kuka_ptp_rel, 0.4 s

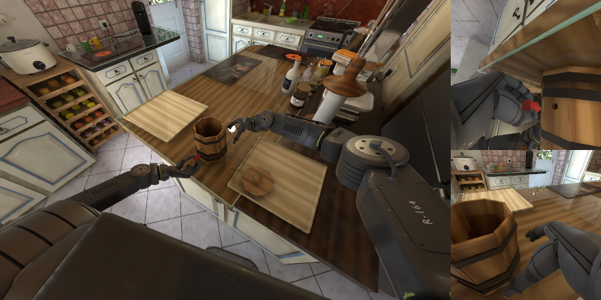R joints 80 3 -107 54 123 -26 14, 590 144 111, -33 51 -80, 87 49 -5, 81, tips 12 -11 103, 20 89 104, 5 90 105, -8 34 56, -18 33 50. L joints -26 56 -7 110 140 -27 122, 428 257 83, 89 -40 21, 14 68 71, 15, tips 13 -26 105, 20 -53 105, 5 -54 105, -9 -36 47, -18 -35 43. Torso joints 868. Base. Head 18 52. Camera 125 25 611, 58 19 -79, 31 -95 0

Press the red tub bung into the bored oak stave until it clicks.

R: PTP_REL {A1 -0.14, A2 -3.16, A3 -3.93, A4 -1.68, A5 -0.66, A6 4.14, A7 3.24}
L: PTP_REL {A1 4.24, A2 2.42, A3 -3.99, A4 -1.17, A5 -0.41, A6 1.39, A7 4.33}
L: GRIP(0.2)
L: SET_thumb({thumb_x -1.0, thumb_y 3.0, thumb_z 0.8})
L: SET_index({index_x 0.2, index_y -1.6, index_z -0.1})
L: SET_middle({middle_x 0.4, middle_y -1.7, middle_z -0.1})
